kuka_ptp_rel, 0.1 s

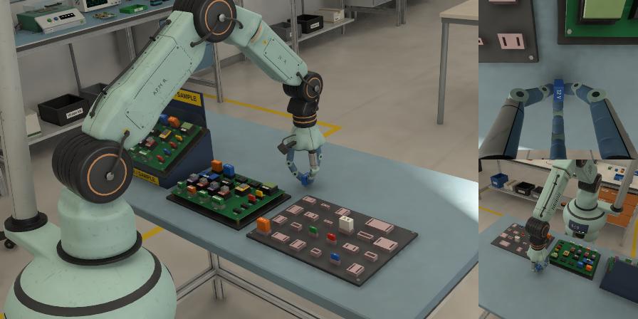R joints 6 41 88 1 43 -67, 548 -57 24, 1 0 -100, 50 87 1, 13, tips 0 -14 146, 13 8 146, -12 7 146. Torso joints 286. Base. Camera -528 -937 740, 62 66 -43, 69 -72 -9

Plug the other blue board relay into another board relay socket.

PTP_REL {A1 0.01, A2 -0.51, A3 0.07, A4 -0.01, A5 0.44, A6 0.01}
GRIP(0.0)
